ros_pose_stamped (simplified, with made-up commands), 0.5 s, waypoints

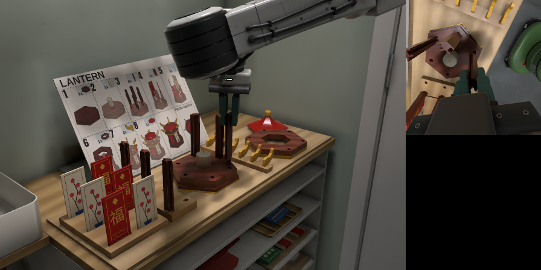R 686 19 173, 0 0 -100, -86 -50 0, 17. Base. Camera 92 784 527, 62 -69 -38, -75 -66 -1
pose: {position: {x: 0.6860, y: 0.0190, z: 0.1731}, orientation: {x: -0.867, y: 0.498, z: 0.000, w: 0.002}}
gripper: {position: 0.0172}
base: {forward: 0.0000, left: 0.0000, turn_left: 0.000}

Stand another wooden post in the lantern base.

pose: {position: {x: 0.6856, y: 0.0170, z: 0.1632}, orientation: {x: -0.868, y: 0.497, z: 0.000, w: 0.002}}
gripper: {position: 0.0002}
base: {forward: 0.0001, left: -0.0001, turn_left: 0.000}
